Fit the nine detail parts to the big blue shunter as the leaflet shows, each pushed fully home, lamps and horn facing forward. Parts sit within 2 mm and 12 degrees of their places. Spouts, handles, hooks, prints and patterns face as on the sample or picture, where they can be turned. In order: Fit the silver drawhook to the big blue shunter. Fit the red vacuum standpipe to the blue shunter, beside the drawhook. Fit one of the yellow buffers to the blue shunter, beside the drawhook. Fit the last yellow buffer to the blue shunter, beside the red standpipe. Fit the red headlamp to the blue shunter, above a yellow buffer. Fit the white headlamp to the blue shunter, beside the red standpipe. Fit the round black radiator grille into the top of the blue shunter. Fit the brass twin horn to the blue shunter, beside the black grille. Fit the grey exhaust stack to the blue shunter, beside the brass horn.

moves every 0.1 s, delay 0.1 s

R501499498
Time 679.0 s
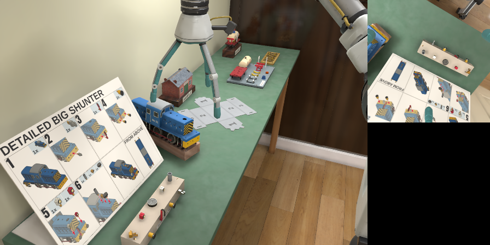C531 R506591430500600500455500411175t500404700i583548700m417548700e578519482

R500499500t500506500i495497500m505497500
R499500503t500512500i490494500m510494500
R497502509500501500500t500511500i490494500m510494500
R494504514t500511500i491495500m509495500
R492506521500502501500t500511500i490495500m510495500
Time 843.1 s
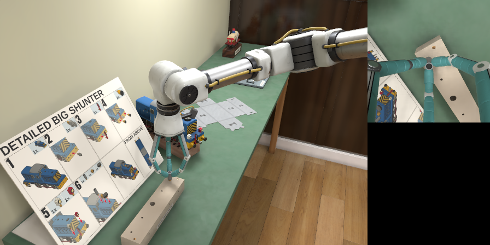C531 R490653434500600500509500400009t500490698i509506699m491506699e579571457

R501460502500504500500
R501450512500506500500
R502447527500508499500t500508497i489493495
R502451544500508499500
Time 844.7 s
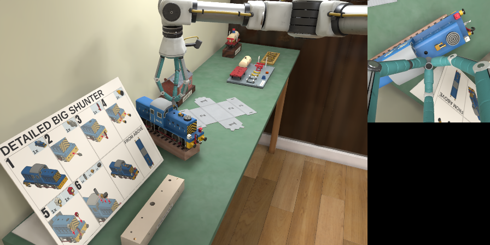C531 R492622490501600500479500402008t500490699i509505699m491505699e581551465

hold
R501505498
hold
hold
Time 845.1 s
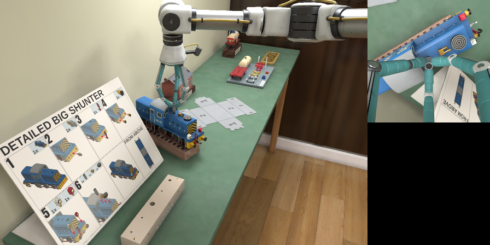C531 R492627491500600500479500402008t500490699i509505699m491505699e581554465

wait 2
R500499499
R500501499
R500502499
R501502498
R501502498
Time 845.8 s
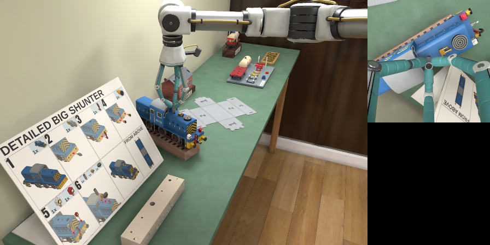C531 R492627491500600500479500402008t500490699i509505699m491505699e581554464

R501502499499500501500
R502502499498500501500
hold
R501500499498500501500
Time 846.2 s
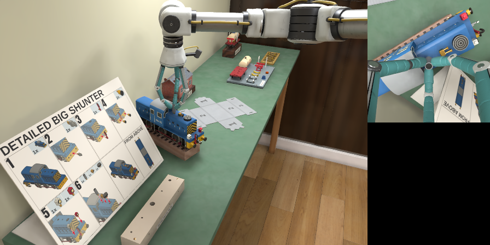C531 R492628491500600499479499402008t500490699i509505698m491505699e581555464

Ri486491494m514493494
Rt500511496m515492494
Ri485491494
hold
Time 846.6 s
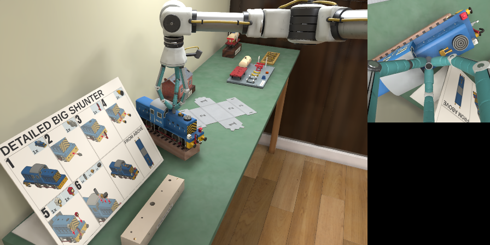C531 R492629491499600498479497402008t500490699i509505699m491505699e581555464

Rt500516494i479488490m520489490
Ri478487490m522488490
R501499498t500516494
R501501498
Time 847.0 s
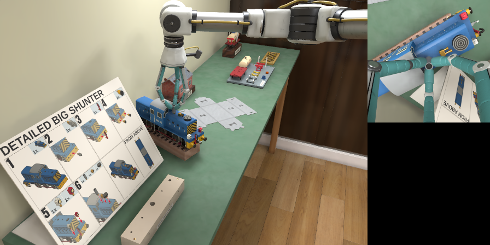C531 R492629491499600498479497402008t500490698i509505699m492506698e581555464

R501502498
R501503498
R501503498
R501504498
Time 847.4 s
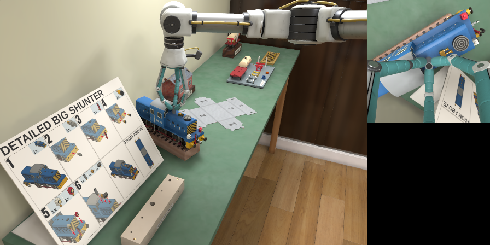C531 R492629491499600498479497402007t500490698i509505698m492506698e581555464

R501505498
R500506498
R500508498
R501509498
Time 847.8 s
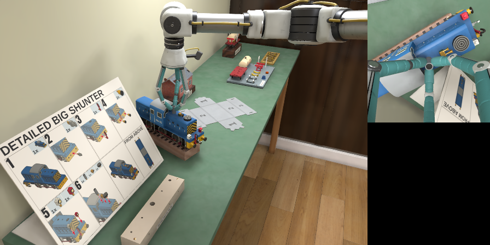C531 R492630491499600498479498402007t500491698i509505698m492506698e581555464

R501509498i477488489m521487490
hold
hold
R500506498t500508497i489493496m511493496
R500505498t500499500i500500501m500500501
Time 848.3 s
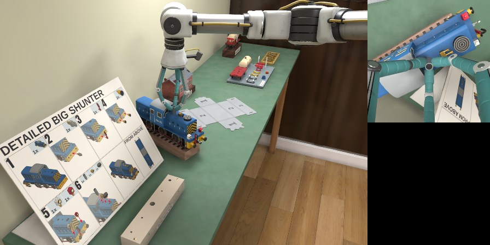C531 R492630491498600498479498402007t500490698i509506698m492506698e581556464

R500503498i501500500m499500500
R501501498t500499500i501501500m499501500
R501497498t500499500i501501500m498501500
R501493497t500498500i501501500m498501500
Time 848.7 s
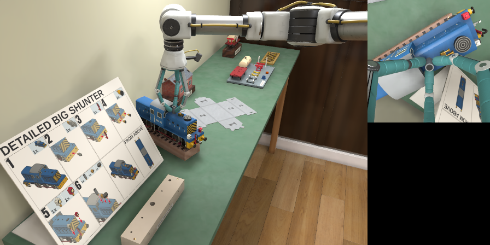C531 R492631491499600498479497402012t500488698i511507699m490507698e581556464

R501489497t500491500i507504500m492504500
R501483497501501500500t500489501i509505501m491505501
R505473495502505502500m492504501
R511465492503509504500t500496501e524490515
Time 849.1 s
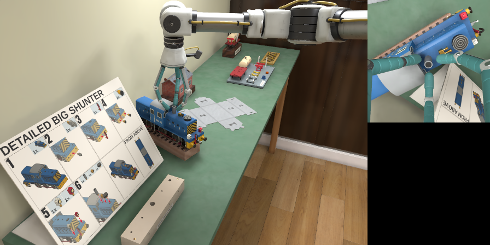C531 R492628491499600498478498402031t500478699i519511699m482511699e581555464

R522466484505515506500e542492522
R533471475506518507500i501500500
R540479469506520507500
R542483467505519507500
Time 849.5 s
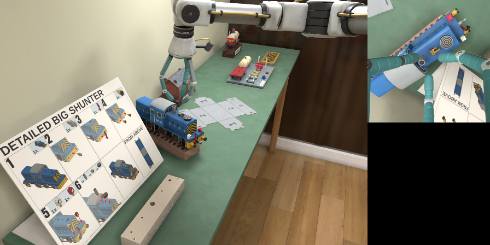C531 R498618486493600504463501407035t500476700i521512700m480512699e592552470

R535487471504516506500
R527490478503512504500
R516494486
hold
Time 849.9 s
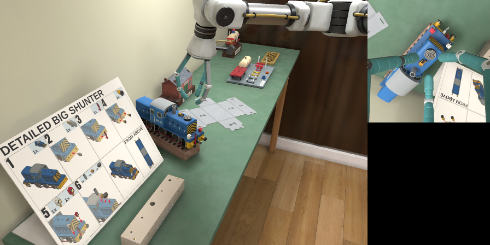C531 R509615479487599511448503415035t500476700i521512700m480512699e608553475

R503498496500501500500
hold
hold
hold
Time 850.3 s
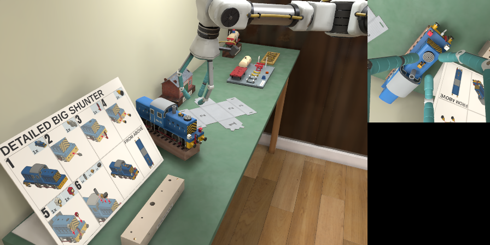C531 R510614478487599512446503416035t500476700i521512700m480512699e610553476

hold
hold
hold
hold
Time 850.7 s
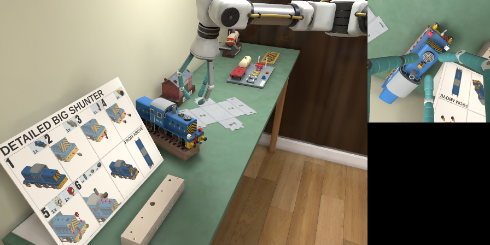C531 R510614478487599512446503416035t500476700i521512700m480512699e610553476

hold
hold
hold
hold
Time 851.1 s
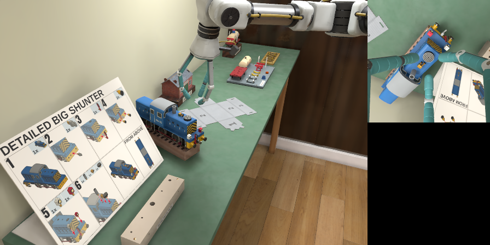C531 R510614478487599511446503416035t500476700i521512700m480512699e610553476

done
